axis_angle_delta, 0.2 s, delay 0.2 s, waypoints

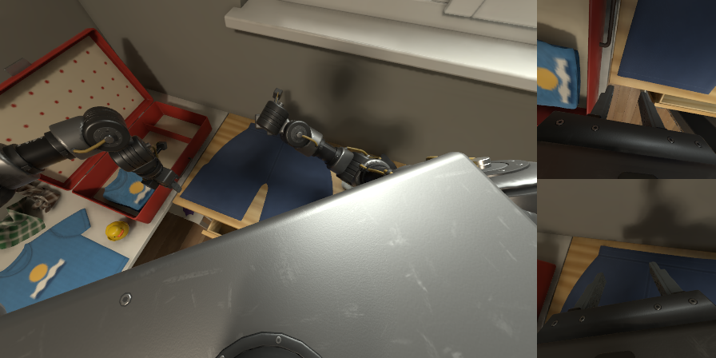R 579 -204 324, 60 -21 -77, -33 -94 0, 77. L 468 218 273, -1 0 -100, -66 -75 0, 44. Base. Head -20 64. Camera 107 -22 867, 41 -15 -90, -34 -94 0

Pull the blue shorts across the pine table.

right position: 8.1 1.2 -2.7; rotation: 0.21 0.26 -0.94 4.8; gripper: 5.9
left position: 1.0 -1.1 -1.7; rotation: -0.36 0.00 -0.93 0.5
base: 0.0 0.0 0.0
head: 0.2 -0.1
